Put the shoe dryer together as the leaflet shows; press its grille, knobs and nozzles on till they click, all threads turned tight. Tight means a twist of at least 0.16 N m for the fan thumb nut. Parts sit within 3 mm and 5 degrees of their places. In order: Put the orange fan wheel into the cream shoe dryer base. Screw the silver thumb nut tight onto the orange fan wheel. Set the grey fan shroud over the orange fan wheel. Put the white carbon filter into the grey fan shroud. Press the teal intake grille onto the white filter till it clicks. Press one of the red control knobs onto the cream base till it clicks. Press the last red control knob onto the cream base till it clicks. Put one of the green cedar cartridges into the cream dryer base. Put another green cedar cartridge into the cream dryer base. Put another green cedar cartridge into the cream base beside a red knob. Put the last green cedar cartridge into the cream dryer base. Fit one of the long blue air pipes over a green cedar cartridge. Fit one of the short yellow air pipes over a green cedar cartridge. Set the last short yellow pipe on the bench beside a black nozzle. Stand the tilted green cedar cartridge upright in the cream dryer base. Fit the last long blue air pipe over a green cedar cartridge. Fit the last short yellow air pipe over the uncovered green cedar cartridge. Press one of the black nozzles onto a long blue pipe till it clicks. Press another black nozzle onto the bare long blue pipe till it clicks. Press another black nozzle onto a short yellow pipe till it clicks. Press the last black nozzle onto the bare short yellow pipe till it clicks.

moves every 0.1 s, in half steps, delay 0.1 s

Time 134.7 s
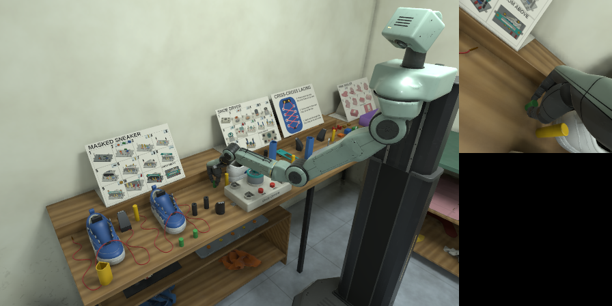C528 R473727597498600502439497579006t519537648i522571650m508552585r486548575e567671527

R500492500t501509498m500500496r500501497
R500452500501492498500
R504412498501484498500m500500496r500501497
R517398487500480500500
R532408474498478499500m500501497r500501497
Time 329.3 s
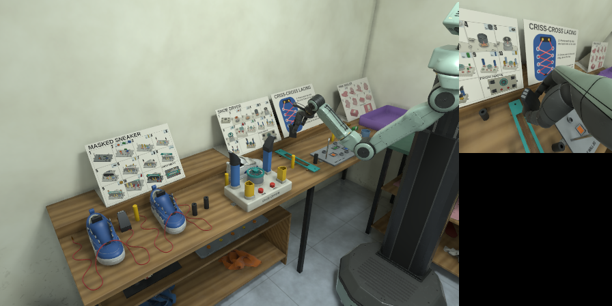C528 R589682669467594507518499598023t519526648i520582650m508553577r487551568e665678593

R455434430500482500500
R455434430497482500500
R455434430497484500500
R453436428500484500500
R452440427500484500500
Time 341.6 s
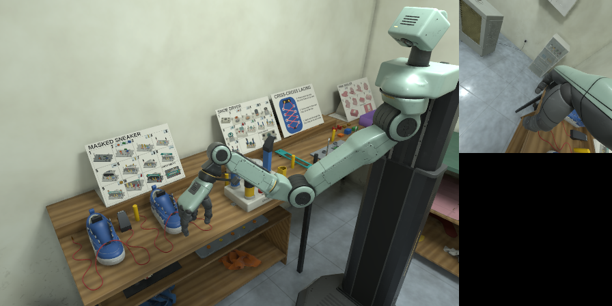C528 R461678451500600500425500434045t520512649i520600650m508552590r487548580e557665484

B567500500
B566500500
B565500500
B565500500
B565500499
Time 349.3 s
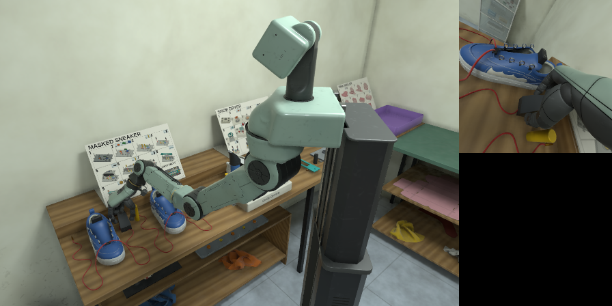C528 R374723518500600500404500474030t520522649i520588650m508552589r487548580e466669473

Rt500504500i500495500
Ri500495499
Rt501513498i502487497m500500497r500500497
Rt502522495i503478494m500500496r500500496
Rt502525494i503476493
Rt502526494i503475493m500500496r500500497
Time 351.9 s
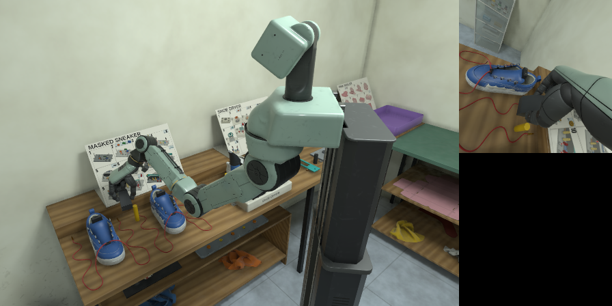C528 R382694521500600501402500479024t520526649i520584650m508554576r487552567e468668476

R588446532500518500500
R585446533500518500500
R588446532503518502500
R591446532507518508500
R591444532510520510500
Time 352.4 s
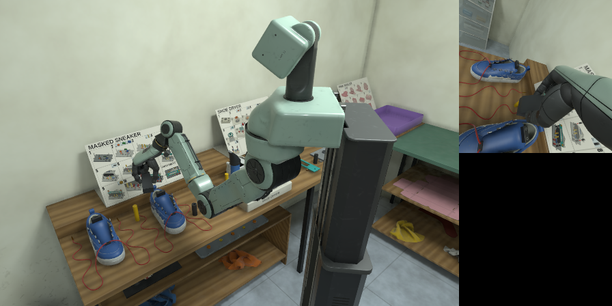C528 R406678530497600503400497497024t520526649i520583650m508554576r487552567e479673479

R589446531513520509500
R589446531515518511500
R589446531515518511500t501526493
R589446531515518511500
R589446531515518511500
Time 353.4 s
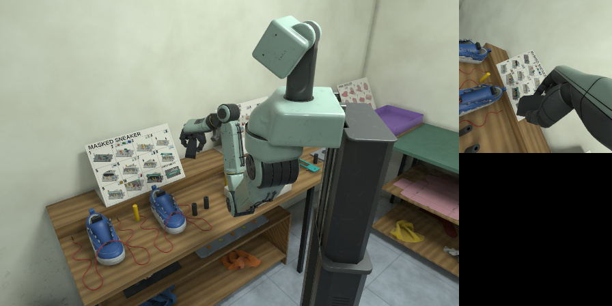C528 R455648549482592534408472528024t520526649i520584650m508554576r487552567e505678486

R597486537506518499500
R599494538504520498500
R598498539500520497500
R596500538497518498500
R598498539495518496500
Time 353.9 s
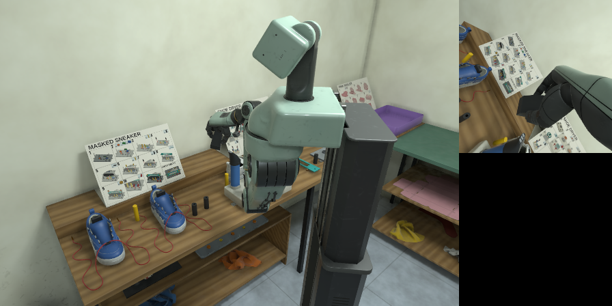C528 R483645560488591541414470542024t520526649i520584650m508554576r487552567e519677489

R599498541494520495500
R598498539491520496500
R598498539490520497500
R598500539487520498500
R596500541487518498500
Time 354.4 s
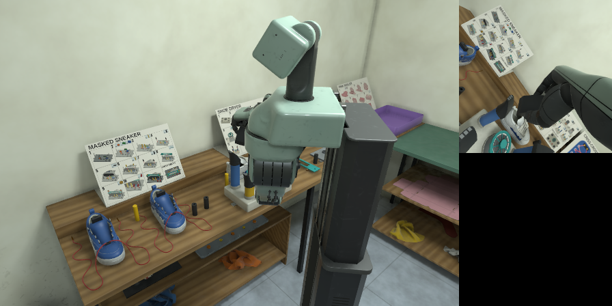C528 R511644571497594535423476559024t520526649i520584650m508554576r487552567e532671494

R598498542484518498500
R599498541483520500500
R599498541483520500500
R598498542483518500500
R596504541482518501500
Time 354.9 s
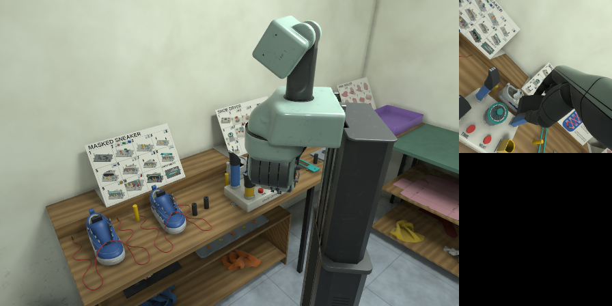C528 R539645581502598519435487575024t520526649i520584650m508554576r487552567e546660501

R589528538483520503500
R577552534486520502500
R548578523489520502500
R522598511492520501500
R503608502496518499500
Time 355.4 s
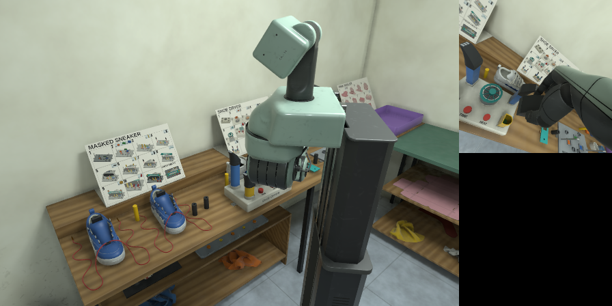C528 R561656590500600502450499587024t520526649i520584650m508554576r487552567e555652503

R497604500501516498500t500525494
R496588499501514498500
R498566499501510498500
R498542499501506498500
R498524499
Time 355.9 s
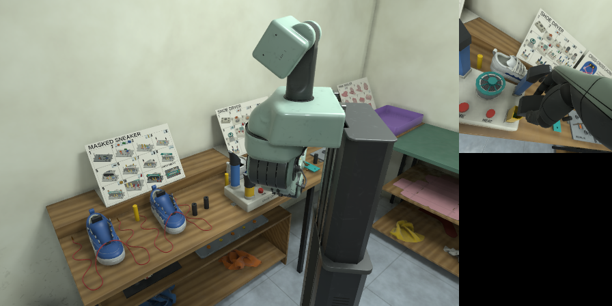C528 R562681591500600499463501593024t519526649i520584650m508554576r487552567e550665495

R498510499
R498506499
hold
hold
hold
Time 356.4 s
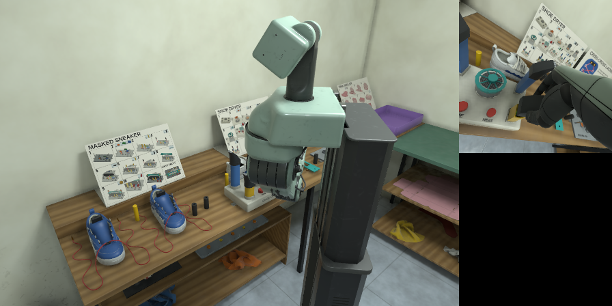C528 R561684590501600499464501593024t519526649i520584650m508554576r487552567e549667494

R504510495502506501500
R504518491502510501500
R503518492
R501514498
R500516500
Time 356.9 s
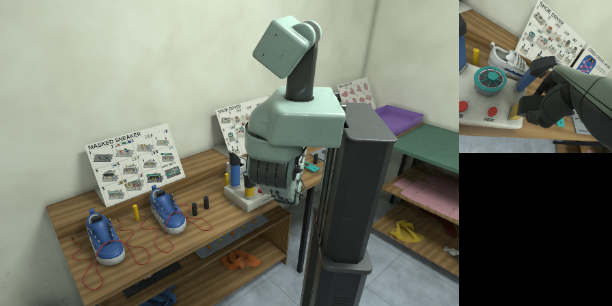C528 R562688589500600500468500595024t519526649i520584650m508554576r487552567e548670491

R500516500
R500512500
R500508500
R500508500
hold
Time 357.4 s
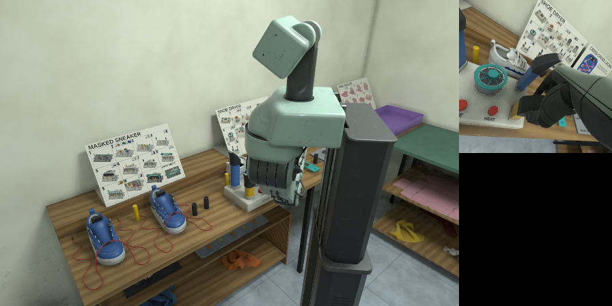C528 R562691589500600500468500595024t518526649i520584650m508554576r487552567e548671490

hold
R498510499t503530492i505471491
R498514499t504536488i506465487
R500520500t504537488i506464487
R500524500
R498532499499500502500
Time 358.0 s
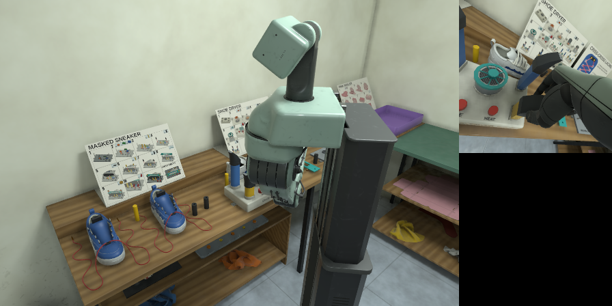C528 R562692589501600501468500595023t519527648i520584650m508554576r487552567e548671490

R498538499
R500530500
hold
R500518500
R500508500
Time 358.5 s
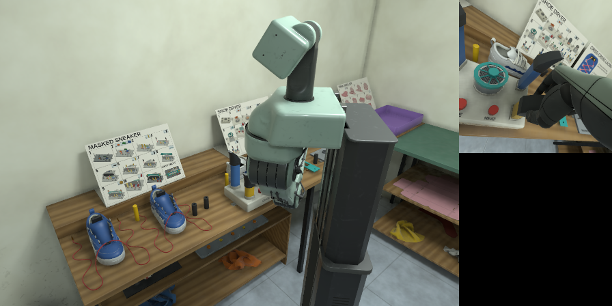C528 R562693589500600501468499595023t519527648i520584650m508554576r487552567e548671489

R500504500
R498504499
R498504499
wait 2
R498502499t502519496i503481495
R498500499t500501500i500499500
Rt500499500i500501500
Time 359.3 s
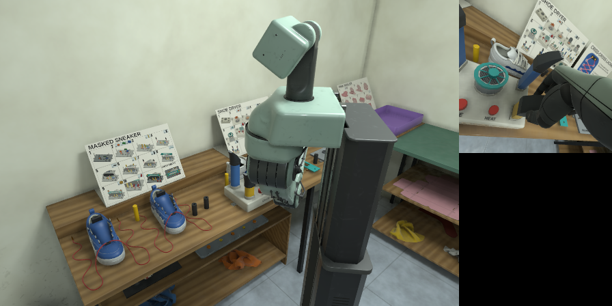C528 R562693589500600500468500595024t519526648i520584650m508554576r487552567e548671490

R500500500
Rt500500499i500501500
hold
R500496500t500496500i500504500m500500501r500500501
R500484500t501492501i500509500m500499506r500498505
R500446500t501490501i500512500m500499507r500498506
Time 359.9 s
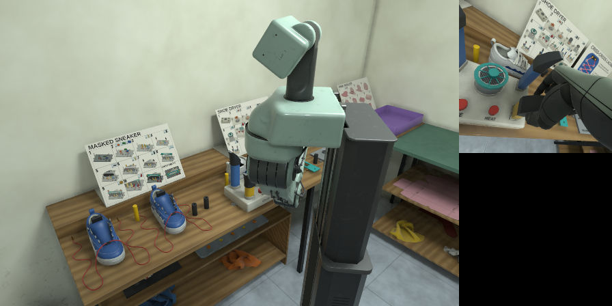C528 R562692589500600500468500595030t518522648i519588650m508554576r487552567e548671490

R500410497t501490500i500511500m500500507r500499506
R496398482t500491500i500510500m499500507r500499507
R492408464t500493500m499499506r500499506
R489434455r500498505
R489460455m500500502r500499502
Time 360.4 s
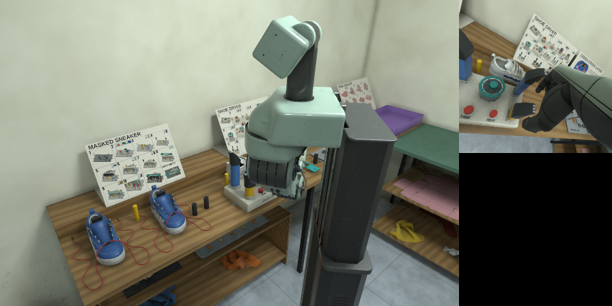C528 R561669584500600501468499595051t519508649i519604650m508553588r487549578e550666494

R490482466
R494494478
R498500489
hold
R498500499
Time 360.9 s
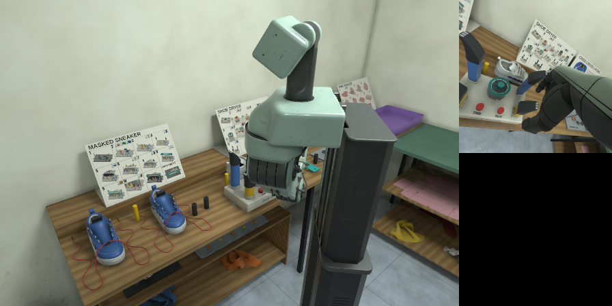C528 R559665577500600500468500595052t519507649i519604650m508553589r487548579e550668493

hold
hold
hold
hold
hold
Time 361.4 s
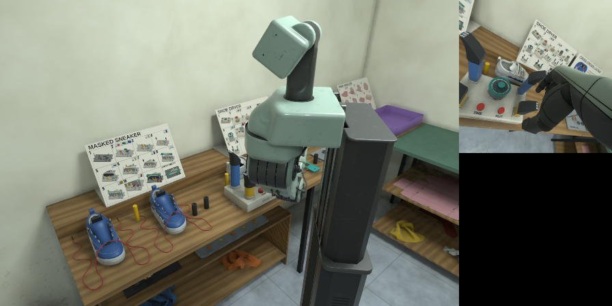C528 R559665577500600500468500595052t519507649i519604650m508553589r487548579e550667493

hold
hold
hold
hold
hold
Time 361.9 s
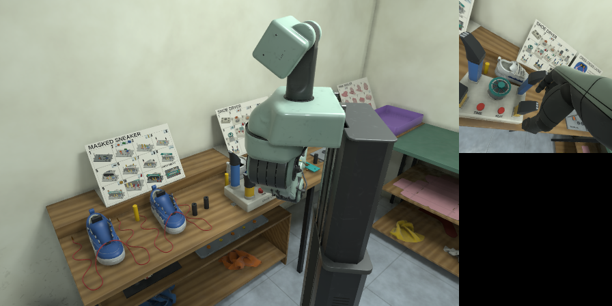C528 R559665577500600500468500595052t519507649i519604650m508553589r487548579e550667493

done
